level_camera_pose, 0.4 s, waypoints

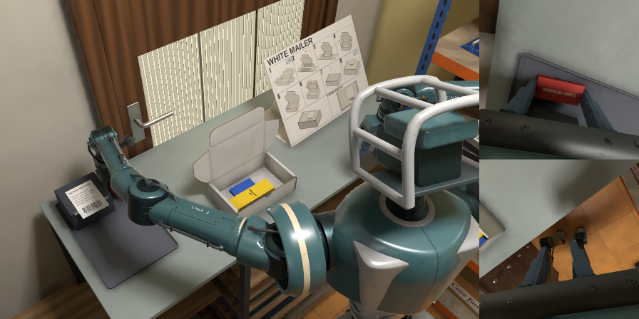R 373 922 929, -20 98 -5, 95 20 24, 35. L -348 1043 889, 1 100 2, 73 1 -68, 69. Base. Camera 1059, 0 72 70, 100 -1 0
R593731482480598495595520524035 L413761472501600502573501432069 B500500500

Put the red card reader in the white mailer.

R593730482 L413751472501600502573501432066
